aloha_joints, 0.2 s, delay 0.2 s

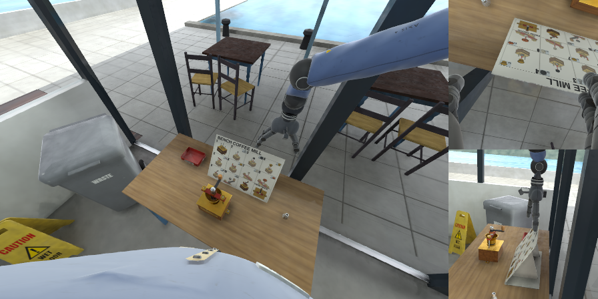R joints 114 23 -128 113 -56 10 86, 690 -79 369, 0 0 -100, 0 100 0, 152, tips 0 -92 177, 15 90 178, -15 90 178. Torso joints 911. Camera 132 16 962, 61 19 -77, 29 -96 0
[1.994, 0.394, -2.226, 1.971, -0.985, 0.181, 1.502, 1.00, 0.000, -0.092, 0.177, 0.015, 0.090, 0.178, -0.015, 0.090, 0.178, 0.911]

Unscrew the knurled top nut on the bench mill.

[1.996, 0.397, -2.226, 1.976, -0.985, 0.179, 1.503, 1.00, 0.000, -0.092, 0.177, 0.015, 0.090, 0.178, -0.015, 0.090, 0.178, 0.911]
